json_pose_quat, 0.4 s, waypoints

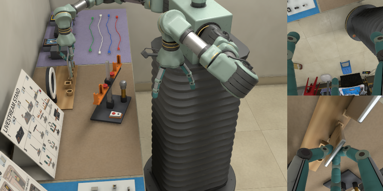R 554 -388 945, 0 0 -100, -96 26 0, 3, tips 0 -13 146, 5 6 143, -5 6 143. L 303 349 1189, 0 0 -100, 0 -100 0, 142, tips 0 82 147, 71 -41 147, -71 -41 147. Base. Camera 769 1388 1959, -27 -76 -59, -94 34 -1
{"right": {"position": [0.554, -0.388, 0.945], "rotation": [0.001, -0.607, 0.795, 0.002], "gripper": 0.003, "thumb": [0.000, -0.013, 0.146], "index": [0.005, 0.006, 0.143], "middle": [-0.005, 0.006, 0.143]}, "left": {"position": [0.303, 0.349, 1.189], "rotation": [0.001, 1.000, 0.001, -0.001], "gripper": 0.142, "thumb": [0.000, 0.082, 0.147], "index": [0.071, -0.041, 0.147], "middle": [-0.071, -0.041, 0.147]}, "base": [0.000, 0.000, 0.000]}

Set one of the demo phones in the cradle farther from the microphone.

{"right": {"position": [0.553, -0.388, 0.949], "gripper": 0.029, "thumb": [0.000, 0.017, 0.125], "index": [-0.023, -0.013, 0.116], "middle": [0.022, -0.012, 0.117]}}
